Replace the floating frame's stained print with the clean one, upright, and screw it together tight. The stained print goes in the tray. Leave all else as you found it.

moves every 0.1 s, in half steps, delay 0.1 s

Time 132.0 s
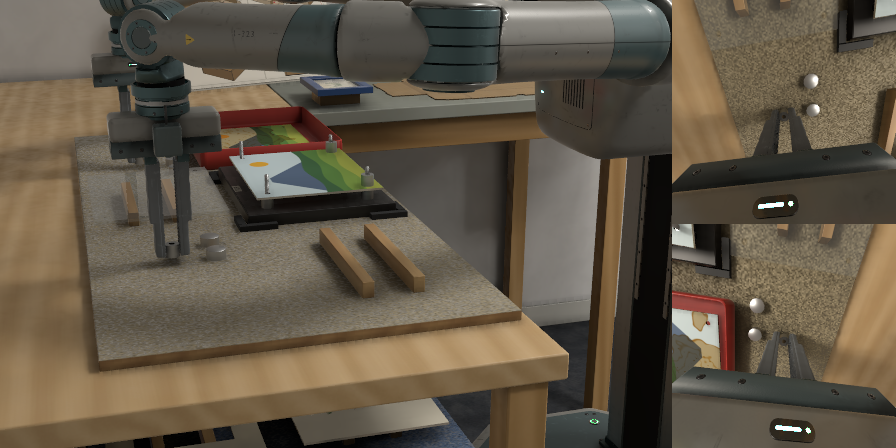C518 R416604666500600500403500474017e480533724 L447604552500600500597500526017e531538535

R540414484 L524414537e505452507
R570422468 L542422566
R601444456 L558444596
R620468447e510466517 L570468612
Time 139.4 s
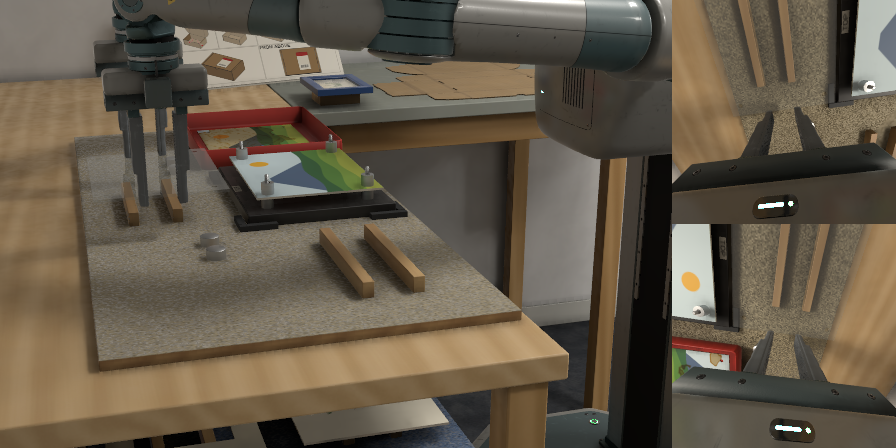C518 R424595642500600501403500474039e481528705 L441595578501600498597500526039e522533551

R627476528e505464597 L621476549
R642486532 L637486552
R651494533 L644492555
R652496535 L644496555e554494435
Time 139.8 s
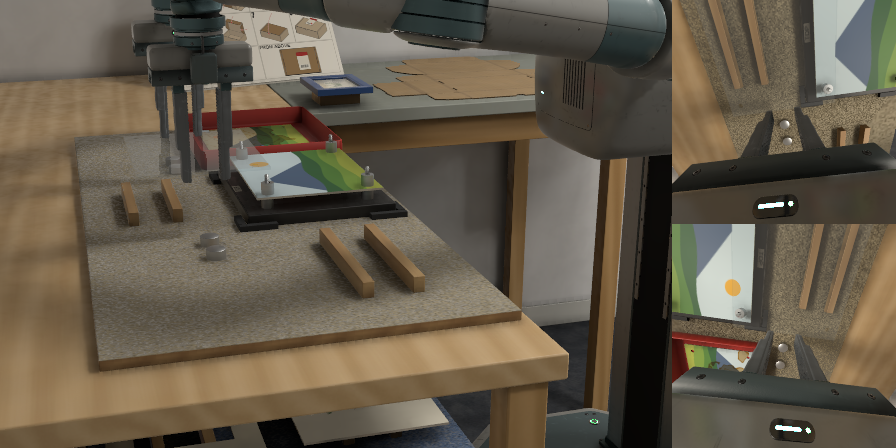C518 R440590646498600501403499474039e483521720 L458590582500600498596501526039e530528539

R652496535 L644498555e550490445
R649496534 L641498554
R629504527 L621504547
R601510519 L594510539
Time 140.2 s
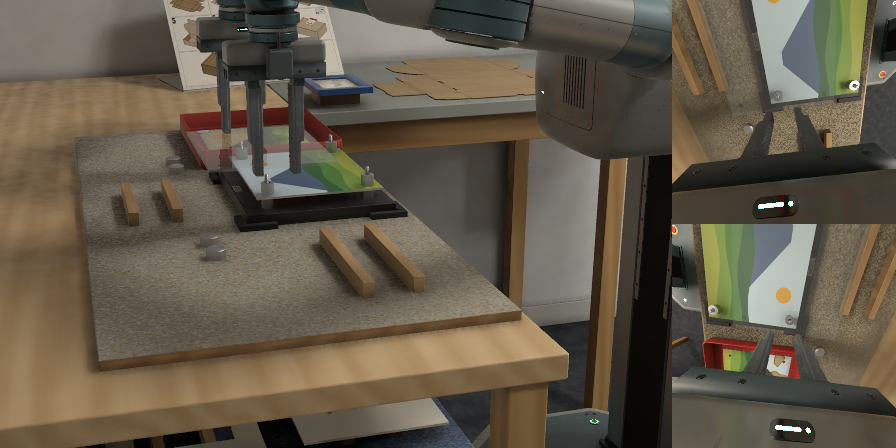C518 R464590652498600501403499474039e485517734 L481590588500600498597501526039e539526528

R565512508 L557512528
hold
hold
hold
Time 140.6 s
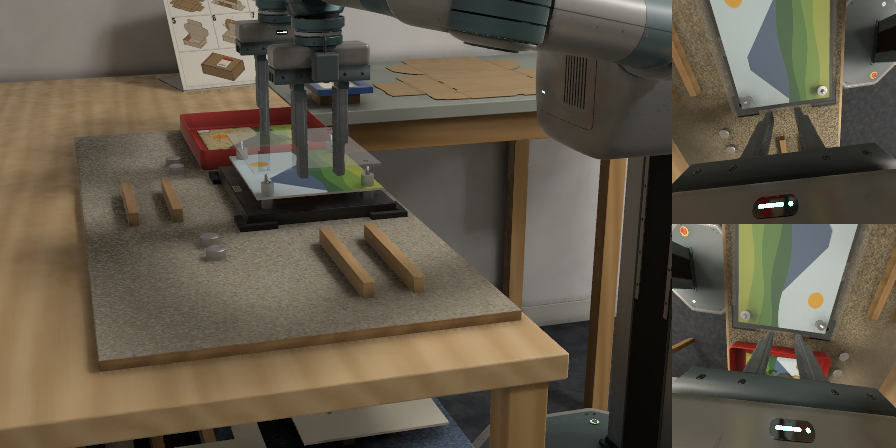C518 R476592655499600501403499474039e486517739 L493592592500600498597500526039e542527524

hold
hold
hold
R506500491 L500500510
R506506491 L501506512
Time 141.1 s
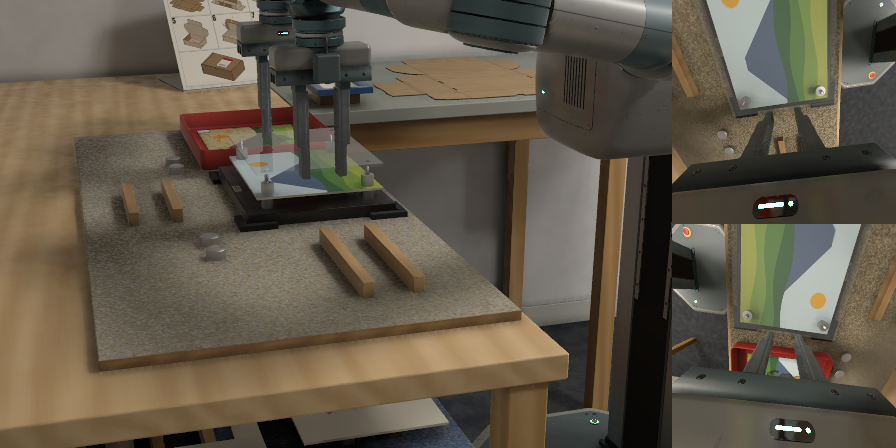C518 R476593656500600502403500474039e486518739 L493593592501600498597500526039e542527524

R506510491 L501510512
R506510491 L501512512
R506508491
hold
